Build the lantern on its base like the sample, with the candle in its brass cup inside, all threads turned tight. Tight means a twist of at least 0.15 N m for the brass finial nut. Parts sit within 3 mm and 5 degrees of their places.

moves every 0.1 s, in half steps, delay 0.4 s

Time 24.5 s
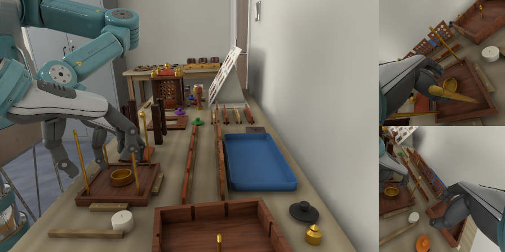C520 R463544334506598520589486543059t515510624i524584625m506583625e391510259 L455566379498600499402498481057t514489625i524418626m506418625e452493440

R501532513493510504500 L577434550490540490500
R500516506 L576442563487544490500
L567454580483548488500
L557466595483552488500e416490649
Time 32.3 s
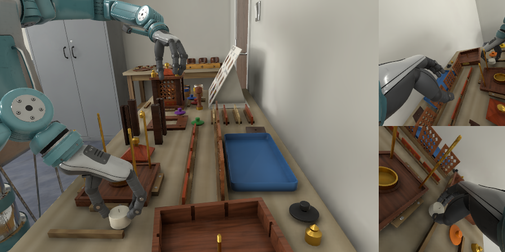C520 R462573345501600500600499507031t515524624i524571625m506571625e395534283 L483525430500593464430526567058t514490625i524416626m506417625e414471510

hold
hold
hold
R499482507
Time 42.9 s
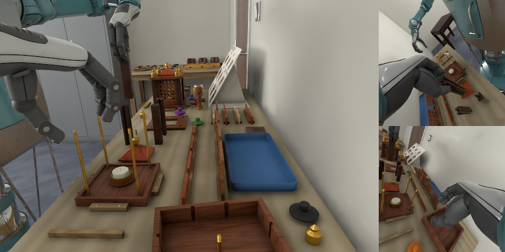C520 R463524326505593536578474557047t515516624i524578626m506578626e386485250 L452511430500600500507500600019t516471624i524437625m506438625e414466510

L527484387e566474407
L525484389e559480403
L527484390e551482400
L527484390e541482401
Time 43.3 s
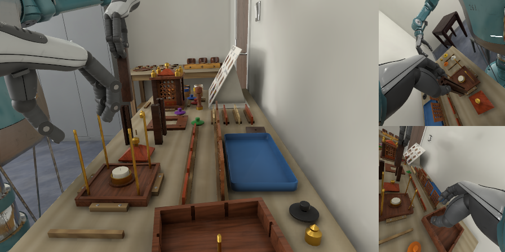C520 R463524326505593536578474557047t515516624i524578626m506578626e386485250 L457507407500600500507500600019t516471624i524437625m506438625e431459495

L525486394497502497500e534490403
L521498413e524498421
L513512439
L507528470
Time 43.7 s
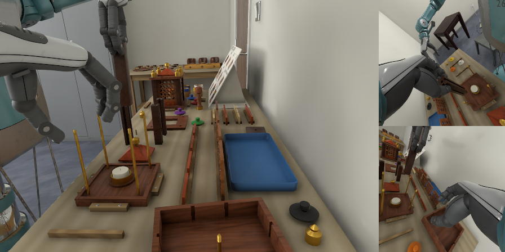C520 R463524326505593536578474557047t515516624i524578626m506578626e386485250 L463504383500600499508501600019t516471624i524437625m506438625e444454475

L503536492
L503528500
L501514501
hold
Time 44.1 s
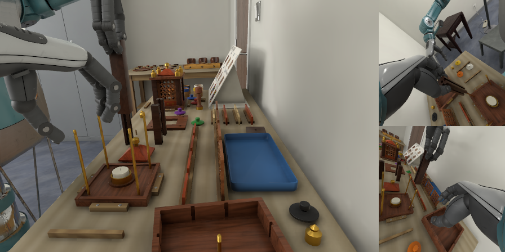C520 R463524325505593536578474557047t515516624i524578626m506578626e386485250 L467503365500600499509501600019t516471624i524437625m506438625e450453457

hold
hold
L500502500
L501506499500502500500
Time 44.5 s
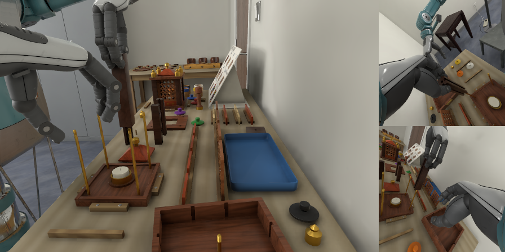C520 R463524326505593536578474557047t515516624i524578626m506578626e386485250 L467509364501600498509502600019t516471624i524437625m506438625e451456456

L503510500501502499500
L503510500
L500510500
L499510499
L500508500
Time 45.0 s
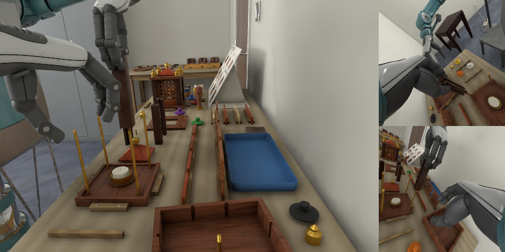C520 R463524326505593536578474557047t515516624i524578626m506578626e386485250 L467510364501600498509502600019t516471624i524437625m506438625e451456456

L500508500t500489497
L500508500
hold
hold
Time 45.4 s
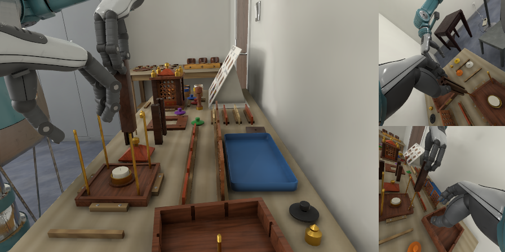C520 R463524326505593536578474557047t515516624i524578626m506578626e386485250 L467512364501600499510501600019t516471624i524437625m506438625e451457456

hold
L500520500
L500542500501500501500e504516496
L500562500e506520492
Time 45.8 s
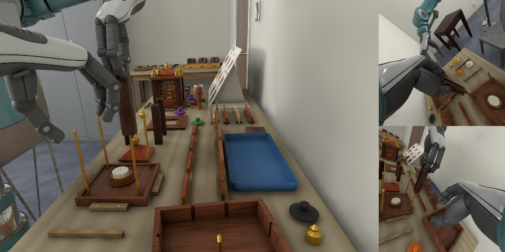C520 R463524326505593536578474557047t515516624i524578626m506578626e386485250 L468513364501600499510501600019t515471624i524438625m506438625e451458456

L500572500
L499578499501500499500
R500500500 L499578499
L500578500
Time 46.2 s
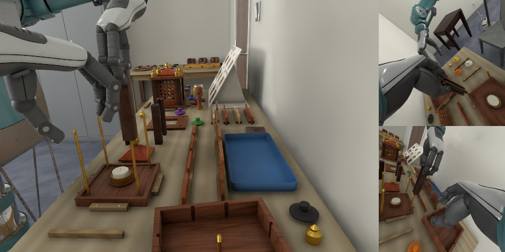C520 R463524326505593536578474557047t515516624i524578626m506578626e386485250 L467517364501600499510501600019t515471624i524438625m506438625e452460456

L500578500e504540490
L500568500e503534489
L500554500e501530493
L501534501e501520493
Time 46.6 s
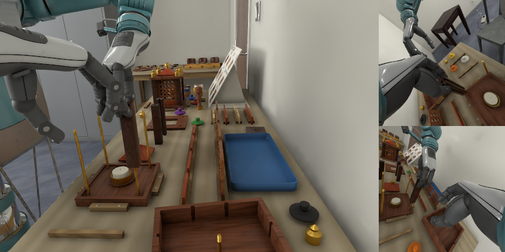C520 R463524326505593536578474557047t515516624i524578626m506578626e386485250 L467533363501600500510500600019t515471624i524438625m506438625e453467454

L501516501
L500504500
hold
hold
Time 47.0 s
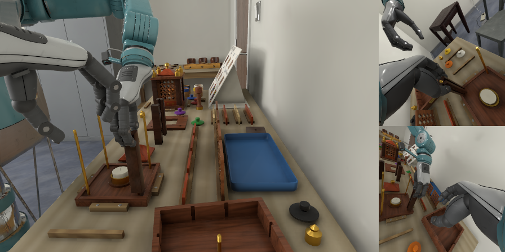C520 R463524325505593536578474557047t515516624i524578626m506578626e386485250 L467547363501600500510500599019t515471624i524438625m506438625e454475452

Lt500491498i500504499m500504498
L500500500t500497500i500501500m500501500
Lt500501500i500499500m500499500
Lt500501500i500499500m500499500
L500500500t500502500i500498500m500498500
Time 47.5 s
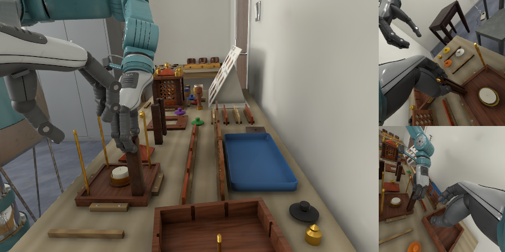C520 R463524326505593536578474557047t515516624i524578626m506578626e386485250 L467549363501600500510500600019t515472624i524437625m506437625e454475452

L500494500t500502500i500497500m500497500
L500480500t500505500i500494500m500493500
L501462501t500510500i500489500m500488500
L499448507t500511500i500487500m500487500
L494440517
L485450542e488460548
L479464568
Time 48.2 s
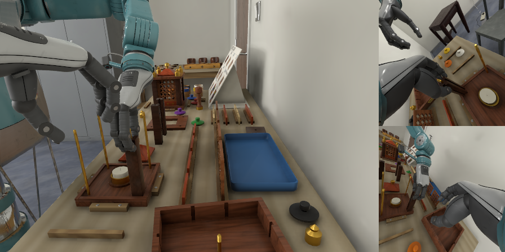C520 R463524326505593536578474557047t515516624i524578626m506578626e386485250 L467547363501600500510500600027t515475625i524434625m506433625e454475452

L475484589499498501500
L469498600
L468508604e458498597
L468512604501498501500e451500593
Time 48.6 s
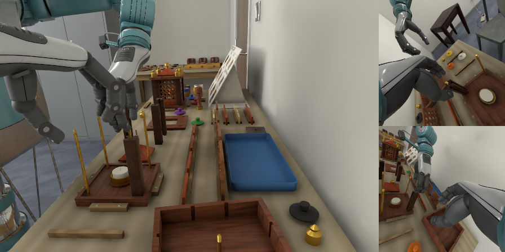C520 R463524325505593536578474557047t515516624i524578626m506578626e386485250 L466536368502600500510500600050t515485625i524421625m506421625e453468458

L469514603e444506591
L468514604e437514587
L468514604e428520584
L468512604501498501500e418518582
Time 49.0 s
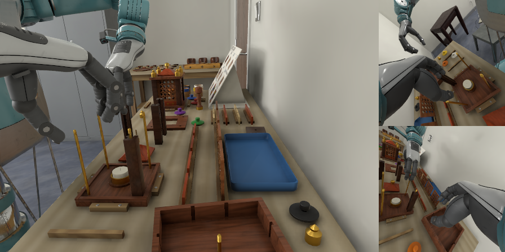C520 R463525326505593536578474557047t515516624i524578626m506578626e386485250 L460535387501600499509501600050t515486625i524421625m506420625e446466477

Re501496499 L468512604e409518575
L468512601500498503500e407522565
L471510599
L472512592
